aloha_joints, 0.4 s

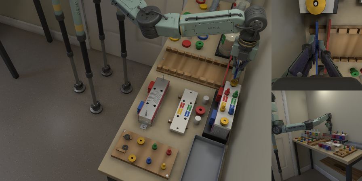R joints 17 91 -72 56 80 -103 102, 888 121 114, 4 2 -100, -90 -44 -5, 4. Torso joints 594. Base. Camera 1169 -644 889, -48 40 -78, 65 76 -1
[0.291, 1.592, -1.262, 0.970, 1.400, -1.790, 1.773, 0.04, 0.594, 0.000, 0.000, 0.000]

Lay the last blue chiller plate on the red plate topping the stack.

[0.599, 1.514, -1.146, 1.521, 1.352, -1.692, 1.972, 0.00, 0.596, 0.000, 0.000, 0.000]
